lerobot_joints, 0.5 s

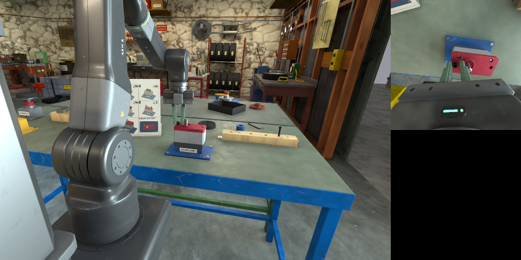R joints 2 21 102 0 57 167, 437 -78 127, 0 0 -100, 19 -98 0, 18. Torso joints 449. Base. Camera -264 -262 367, 92 15 -36, 17 -98 2
{"j1.pos": 2.0, "j2.pos": 20.7, "j3.pos": 102.4, "j4.pos": 0.2, "j5.pos": 57.0, "j6.pos": 166.8, "grip.pos": 17, "t1.pos": 449.0, "forward.pos": 0.0, "left.pos": 0.0, "turn_left.pos": 0.0}

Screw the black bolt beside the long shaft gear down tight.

{"j1.pos": 2.1, "j2.pos": 20.5, "j3.pos": 102.5, "j4.pos": 0.4, "j5.pos": 56.8, "j6.pos": 119.9, "grip.pos": 17, "t1.pos": 449.1, "forward.pos": 0.1, "left.pos": 0.1, "turn_left.pos": 0.0}
